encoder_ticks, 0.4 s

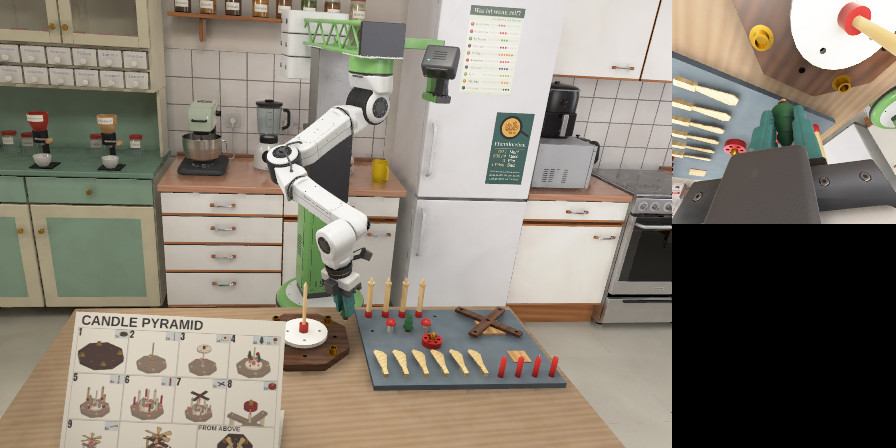R joints 69 67 -103 91 82 -79 85, 784 -196 132, -13 23 -96, -88 -48 0, 22. Torso joints 597. Base. Camera 1909 -623 834, -88 30 -36, 30 95 6
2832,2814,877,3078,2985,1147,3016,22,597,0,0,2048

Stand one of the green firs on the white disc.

2807,2847,900,2890,3038,1118,2735,0,597,0,0,2048
